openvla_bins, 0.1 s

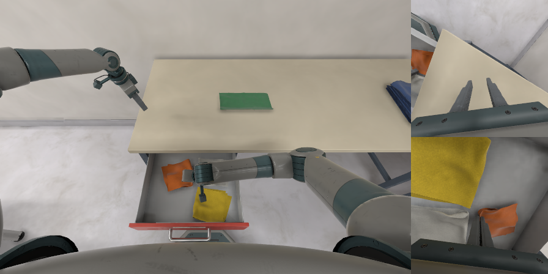R -66 209 845, -24 30 92, -97 -12 -22, 2. L -310 -157 830, 16 45 88, -64 -63 44, 42. Base. Head 0 55. Camera 1508, 0 -57 -82

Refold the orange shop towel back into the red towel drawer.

125 128 122 129 130 128 0 128 128 128 128 128 128 84 128 128 128 128 128
